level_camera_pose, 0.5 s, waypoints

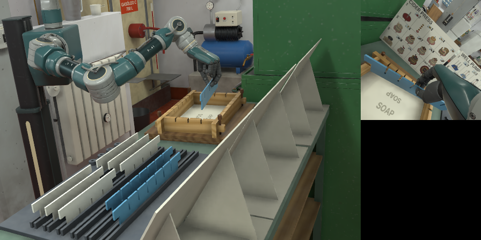R 78 384 1450, 3 100 0, 96 -3 -29, 0, tips 15 39 124, 24 53 126, 6 53 125, -10 43 56, -22 42 51. Base. Camera 551, -2 34 94, 100 7 0
R520596613503600500596497471000t500500500i500500500m500500500r500500500l500500500 B500500500

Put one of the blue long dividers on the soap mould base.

R523601619504600500596496472000t501513495i498494498m500495498
